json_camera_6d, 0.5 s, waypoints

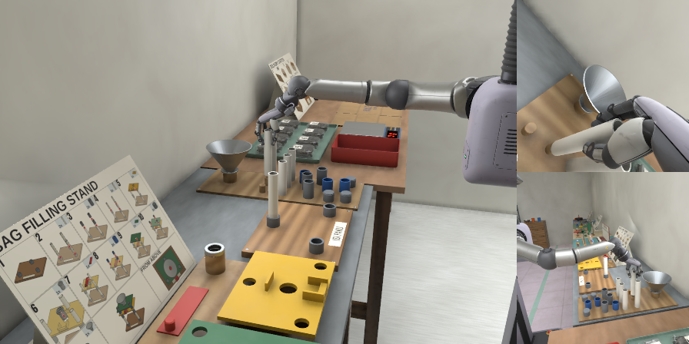R 29 -96 1510, 1 93 37, -93 -13 35, 19, tips 13 22 104, 20 52 106, 5 54 105, -8 34 50. Base. Camera 617, -1 -93 -37
{"arm": {"position": [0.029, -0.096, 1.510], "rotation": [-0.371, 0.349, -0.861, -0.929, -0.129, 0.348], "gripper": 0.019, "thumb": [0.013, 0.022, 0.104], "index": [0.020, 0.052, 0.106], "middle": [0.005, 0.054, 0.105], "ring": [-0.008, 0.034, 0.050]}, "base": [0.000, 0.000, 0.000]}

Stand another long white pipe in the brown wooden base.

{"arm": {"position": [0.030, -0.130, 1.486], "rotation": [-0.363, 0.349, -0.864, -0.932, -0.124, 0.341], "gripper": 0.004, "thumb": [0.014, 0.036, 0.101], "index": [0.019, 0.044, 0.103], "middle": [0.005, 0.047, 0.102], "ring": [-0.008, 0.035, 0.047]}, "base": [0.000, 0.000, 0.000]}
